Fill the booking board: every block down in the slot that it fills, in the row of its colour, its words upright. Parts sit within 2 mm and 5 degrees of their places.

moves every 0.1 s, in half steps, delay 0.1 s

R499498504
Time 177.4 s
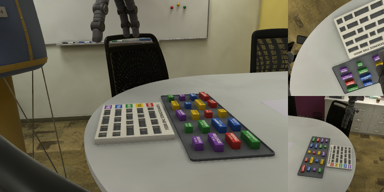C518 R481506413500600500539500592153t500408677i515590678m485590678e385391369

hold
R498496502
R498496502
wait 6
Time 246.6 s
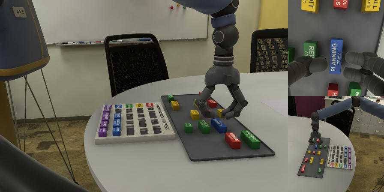C518 R561578438500600500600500509027t500475658i515524660m485524660e469458391

R498518498
R498522500
R498516502t500505500i500496500m500495500
R496510501t500506500i500495500
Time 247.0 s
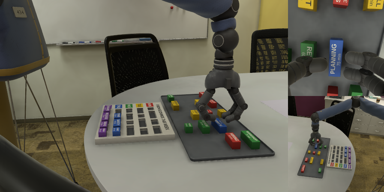C518 R561582437500600500600500509027t500475658i515524660m485524660e469460391

Ri500495500m500495500
R498498502t500503500i500495500m500494500
R500498502t500498500i500495500m500499499
Rt500499499i500499500m500499499
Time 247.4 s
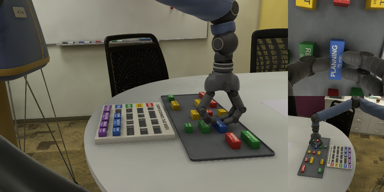C518 R561583437500600500600500509017t500479659i515519660m485519661e469461391

Rt500502498i500499499m500498498
Ri500499499m500498499
Rt500503499i500498499m500497499
R498496502
R498484502
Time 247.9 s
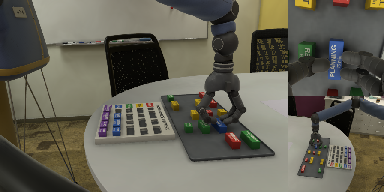C518 R561583437500600500600500509017t500479658i515518660m485518660e469461391

R493468503500496500500
R478448510500476500500
R456438519498456498500e481452479
R435450528499438496500
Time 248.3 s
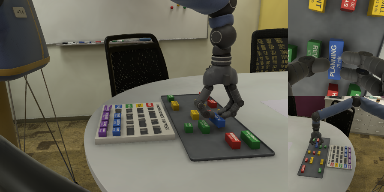C518 R557575439501600500597499525017t500479659i515518660m485518660e466454388

R417472533500426498500
R413492534502422500500
R417496535502420498500e475482469
R421498533502422498500e476478474
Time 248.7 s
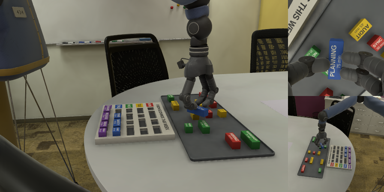C518 R540572446503600501569497572017t500479659i515518660m485518660e460448379

R423496534502422498500
R424498532502420500500
R428496529502420500500
R428496529504422501500e486486487
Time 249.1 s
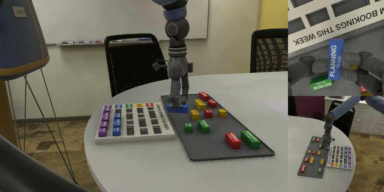C518 R526572452503600504525496597017t500479659i515518660m485518660e456445376

R428498530504422501500e488484490
R428496530504422501500e489486492
R428498529504422503500e493492495
R428498530504422503500e495492495
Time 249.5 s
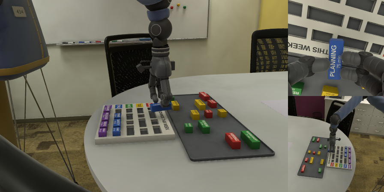C518 R511572458500600507469494595017t500479659i515518660m485518660e453441373

R428498530504422503500e500490502
R426496532502420502500e503486507
R423496534502422502500e506488511
R419496535502422502500e510488516
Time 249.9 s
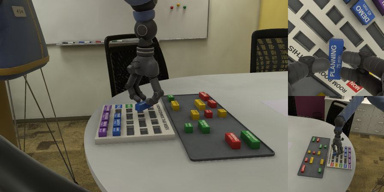C518 R494572465494600507418491557017t500479659i515518660m485518660e453437375

R415498534502422502500e511486518
R415498536501426504500e516488523
R419500535501434504500e520492528
R441506527501452504500
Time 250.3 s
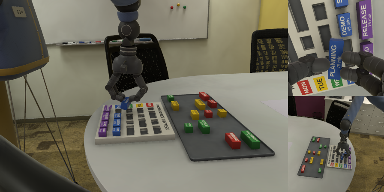C518 R477572472490599503401490507017t500479659i515518660m485518660e457434380

R463510516502470502500
R483508507500486502500
hold
hold
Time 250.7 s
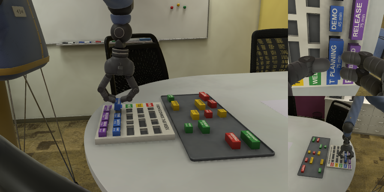C518 R472574474488599502401488493017t500479659i515518660m485518660e459434383

hold
R500508502
R499518504502500500500
R499520504
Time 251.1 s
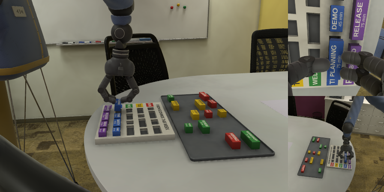C518 R472575474488599502401488493017t500479659i515518660m485518660e459435383

R500514502
R498508502
R498506502
R500504500
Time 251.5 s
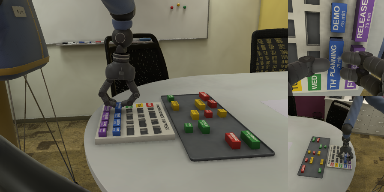C518 R472579474488599503401488493017t500479659i515518660m485518660e460438382

R502502500498500498500
R498502502497500493500
R493504503496500487500e501518496
R493506503496500485500e498530488
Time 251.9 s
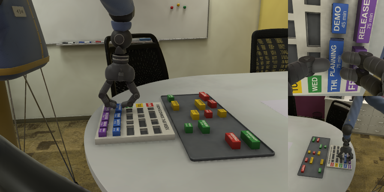C518 R472580474491600501401491493017t500479659i515518660m485518660e460439383

R493506503496500485500e500530490
hold
hold
Rt500504498i500498500
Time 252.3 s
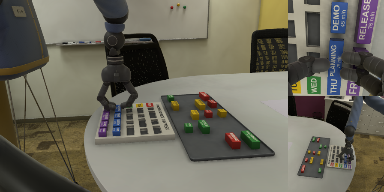C518 R472581474499600499400499493017t500479659i515518660m485518660e461443382

hold
Rt500503498i500499500
R498498502t500501500m500499500
Rt500499500i500501499m500501500
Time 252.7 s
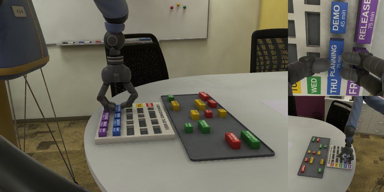C518 R472581474499600499400499493017t500479659i515518660m485518660e461443382

Rt500497500i500502500m500502500
Ri500503500m500503500
R500484500
R507472497t500498500i500504500m500504500
